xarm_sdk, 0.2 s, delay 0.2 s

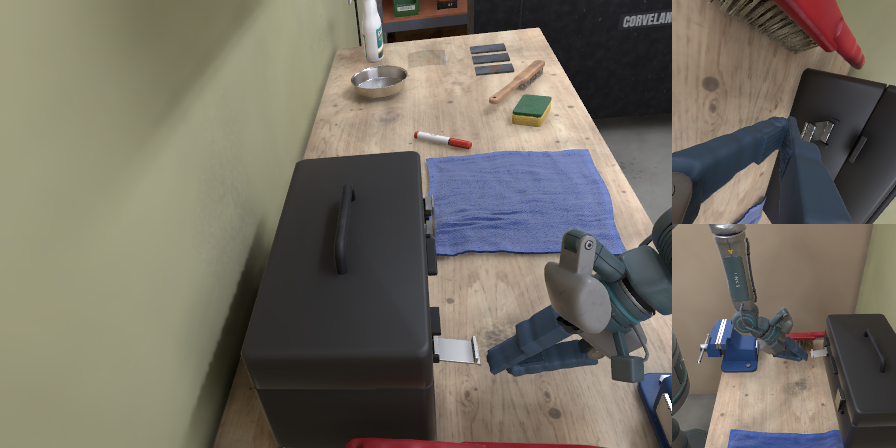R 579 -139 59, 71 -21 -68, 65 -21 73, 0. Camera 772 242 602, -5 -80 -60, -97 17 -14
arm.set_servo_cartesian([578.7, -138.7, 58.9, 132.7, -0.8, 73.0])
arm.set_gripper_position(0)

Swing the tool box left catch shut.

arm.set_servo_cartesian([598.7, -145.4, 46.4, 132.8, -0.3, 73.9])
arm.set_gripper_position(3)
